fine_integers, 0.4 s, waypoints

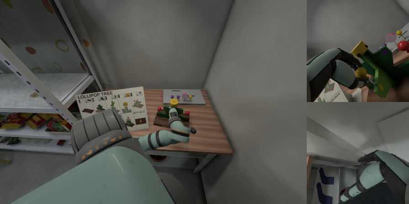R 167 -225 56, 44 86 -27, 55 -50 -67, 81, tips 13 -10 103, 18 89 104, 3 90 105. L 355 341 152, 25 46 -85, -40 -75 -52, 29, tips 13 -18 105, 18 -60 105, 3 -60 106. Base. Head 56 42. Camera 69 69 640, 37 61 -70, 83 -56 -5
16658,-22467,5571,-19174,-3169,-8729,8060,1260,-1034,10330,1784,8900,10428,338,8964,10528,35466,34083,15160,-25287,6354,-1815,2923,1291,-1781,10457,1799,-5951,10524,343,-5978,10578,0,0,0,9761,7346

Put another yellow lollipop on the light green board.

16638,-22466,5576,-19176,-3176,-8736,8060,1258,-1031,10331,1785,8896,10429,337,8961,10529,35470,32507,18943,-25334,6368,-1816,4759,1293,-963,10454,1799,-6917,10522,344,-6904,10574,5,2,3,9750,7346
